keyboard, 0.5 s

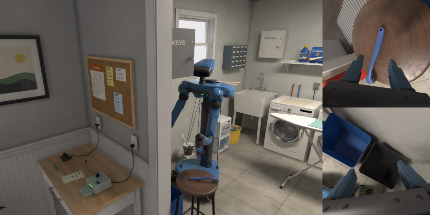R -177 964 1994, -23 93 -29, -97 -21 10, 94. L 314 997 1589, -11 82 -57, 16 58 80, 56. Camera 1770, 0 30 95, 100 0 0

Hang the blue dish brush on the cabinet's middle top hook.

L> a1 f11 s15 i6 e2 j3
